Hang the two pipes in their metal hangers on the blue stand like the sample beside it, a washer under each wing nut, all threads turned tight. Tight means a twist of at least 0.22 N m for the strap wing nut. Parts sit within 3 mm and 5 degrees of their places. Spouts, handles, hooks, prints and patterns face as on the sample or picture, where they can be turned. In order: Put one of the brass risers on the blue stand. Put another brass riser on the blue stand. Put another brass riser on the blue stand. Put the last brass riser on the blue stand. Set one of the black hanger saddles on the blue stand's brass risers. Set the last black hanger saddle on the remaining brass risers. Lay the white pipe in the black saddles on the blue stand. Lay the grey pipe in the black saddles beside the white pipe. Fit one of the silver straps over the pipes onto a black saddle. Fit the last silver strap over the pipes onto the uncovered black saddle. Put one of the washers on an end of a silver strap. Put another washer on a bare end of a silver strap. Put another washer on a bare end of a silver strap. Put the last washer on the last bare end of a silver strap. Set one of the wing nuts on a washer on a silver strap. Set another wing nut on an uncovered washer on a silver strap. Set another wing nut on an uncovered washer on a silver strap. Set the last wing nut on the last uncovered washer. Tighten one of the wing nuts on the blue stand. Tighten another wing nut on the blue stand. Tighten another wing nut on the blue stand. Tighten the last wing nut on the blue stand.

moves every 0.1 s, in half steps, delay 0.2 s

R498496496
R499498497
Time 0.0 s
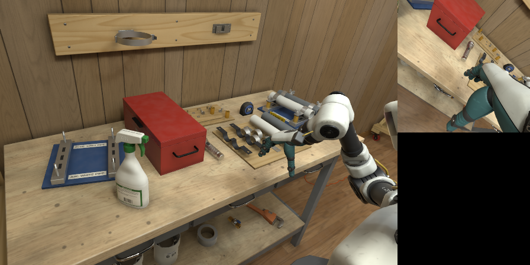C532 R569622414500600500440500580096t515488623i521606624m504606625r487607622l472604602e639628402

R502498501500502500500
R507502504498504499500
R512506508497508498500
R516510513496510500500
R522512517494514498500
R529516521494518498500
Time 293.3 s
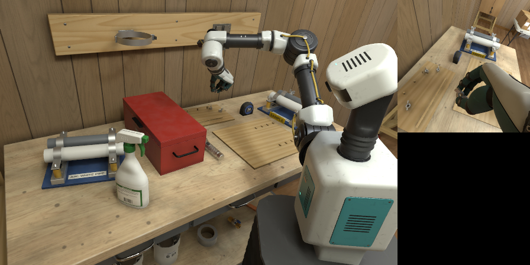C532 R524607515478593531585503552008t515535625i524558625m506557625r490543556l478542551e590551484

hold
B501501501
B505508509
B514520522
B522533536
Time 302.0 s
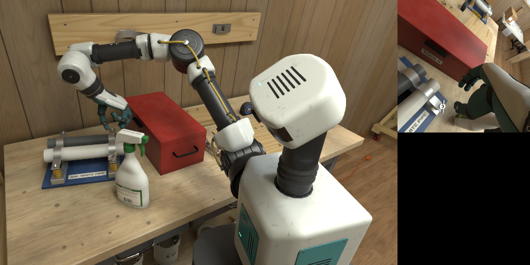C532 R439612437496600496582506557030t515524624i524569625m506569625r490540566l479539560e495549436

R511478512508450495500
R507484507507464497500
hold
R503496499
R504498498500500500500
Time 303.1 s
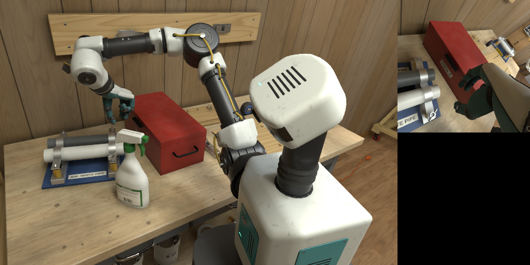C532 R441608440500600500549500587030t515524624i524569625m506569625r490540566l479539560e504545438

B474492500
B468490500
B463488499
B458486499
B453485500
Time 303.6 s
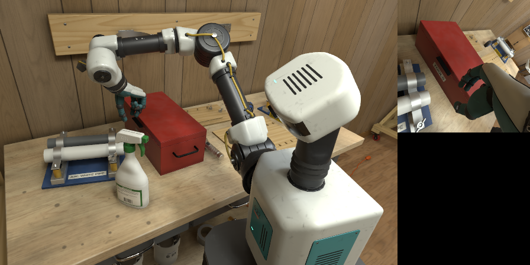C532 R451608447500600500549500587030t515524624i524569625m506569625r490540566l479539560e514545445

B449484500
B446483499
B443482499
B441481499
B440480499
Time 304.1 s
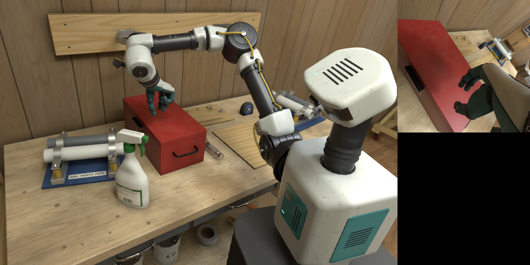C532 R473608461500600500549500587030t515524624i524569625m506569625r490540566l479539560e536545459

B439480499
B439480500
B441481500
B442482499
B445483499
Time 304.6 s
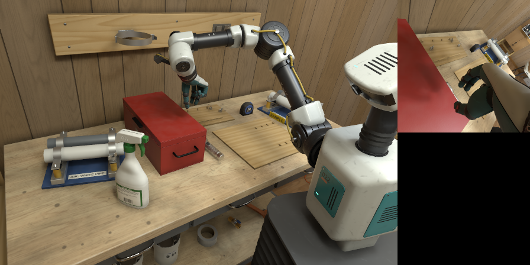C532 R502608479500600500550500587030t515524624i524569625m506569625r490540566l479539560e564545476

B447483500
B451484500
B455486499
B461488499
B466489500
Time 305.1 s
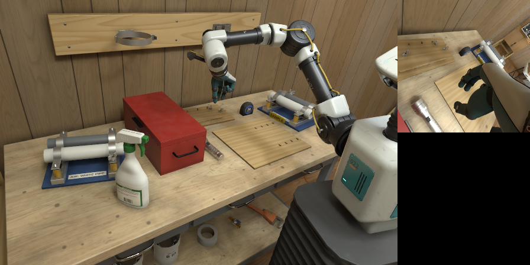C532 R528607495500600500550500587030t515524624i524569625m506569625r490540566l479539560e590545492

B472491500
B478493500
B485495500
B492497500
hold
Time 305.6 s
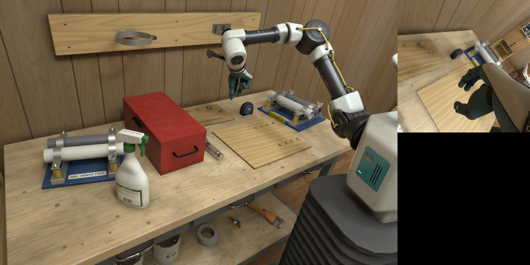C532 R544607504499600500550500587030t515524624i524569625m506569625r490540566l479539560e606545502

hold
hold
hold
hold
R494496510500490500500
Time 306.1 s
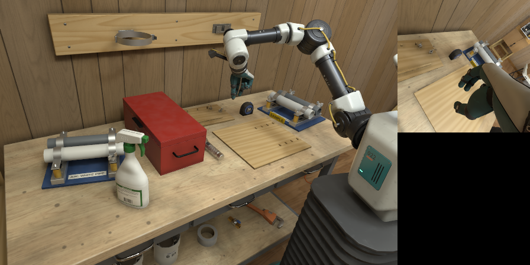C532 R545608505500600500550500587030t515524624i524569625m506569625r490540566l479539560e607545503

R478496519500478500500
R453506536500460500500
R434518550500446500500
R420532565500432500500
R413540572501426503500
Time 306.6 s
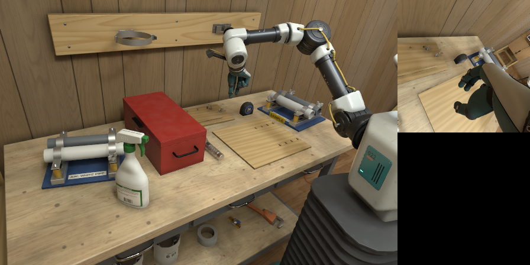C532 R540608509500600500538500593030t515524624i524569625m506569625r490540566l479539560e607546503

R411546576501422503500
R409552575501422503500
R409560575502420501500
R408568572501422503500
R416574567501428503500
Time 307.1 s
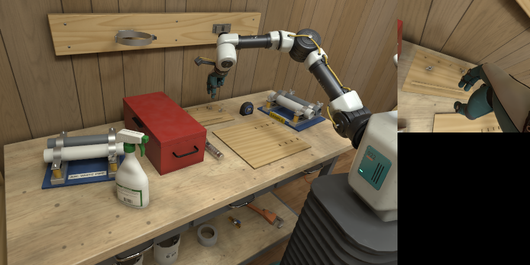C532 R519618526501600499479501598030t515524624i524569625m506569625r490540566l479539560e603555510

R424578563501434503500
R435584553501444503500
R447588545500454504500
R465580532501468506500
R483562520501482506500
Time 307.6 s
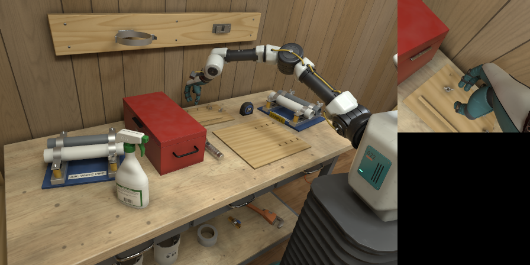C532 R500637542502600499429502570030t515524624i524569625m506569625r490540566l479539560e594570512

R496536507
R503514499
hold
hold
hold
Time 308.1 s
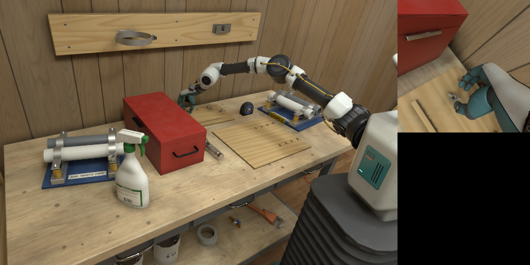C532 R494651548500600500419500558030t515524624i524569625m506569625r490540566l479539560e588580512

hold
hold
R505496496
hold
R503496495
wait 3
R506510494
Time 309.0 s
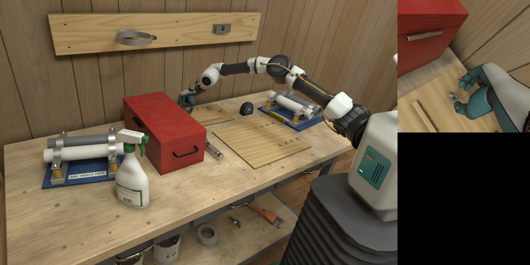C532 R494652547500600500419500558030t515524624i524569625m506569625r490540566l479539560e588580512

R507524493500502500500
R507532493
R505526496
hold
hold
